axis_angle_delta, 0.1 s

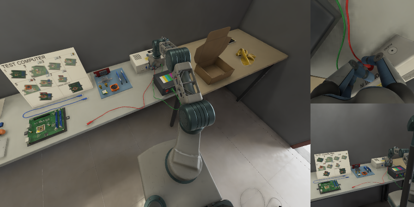R 804 -73 51, 32 5 -95, 93 16 32, 80, tips 0 28 121, 10 0 154, 0 127 135, -10 0 155. Base. Camera 8 143 730, 54 -16 -82, -28 -96 0

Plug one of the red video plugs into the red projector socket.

position: 0.5 0.2 0.0; rotation: 0.05 -0.97 0.22 0.1; gripper: 8.0; index: -1.5 0.0 -0.9; middle: 0.0 0.0 0.0; ring: 1.5 0.0 -0.9
base: 0.0 0.0 0.0
